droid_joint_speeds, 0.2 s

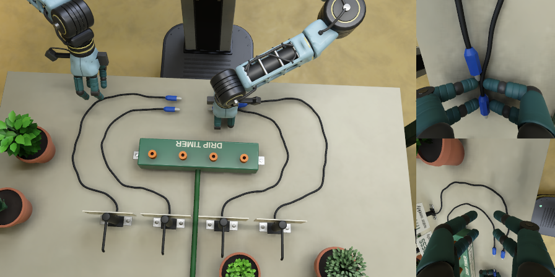R joints 44 67 -44 124 63 -88 -132, 466 -275 118, 34 0 -94, -94 0 -34, 26, tips 19 -21 131, 19 21 131, -19 21 131, -19 -20 131. L joints 75 23 -95 84 83 -81 -118, 464 66 -8, -10 0 -99, 99 1 -10, 6, tips 19 4 108, 19 -18 109, -19 -17 109, -19 13 107. Torso joints 719. Camera 862 32 1058, -28 -1 -96, -4 100 0

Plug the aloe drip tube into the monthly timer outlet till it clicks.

[0.00, 0.00, 0.00, 0.00, 0.00, 0.00, 0.00, 0.77, 0.000, 0.000, 0.000, 0.000, 0.000, 0.000, 0.000, 0.000, 0.000, 0.000, 0.000, 0.000, 0.00, 0.00, 0.00, 0.00, 0.00, 0.00, 0.00, 1.00, 0.000, 0.000, -0.010, 0.000, 0.026, -0.007, 0.000, 0.020, -0.010, 0.000, -0.026, -0.017, 0.000]
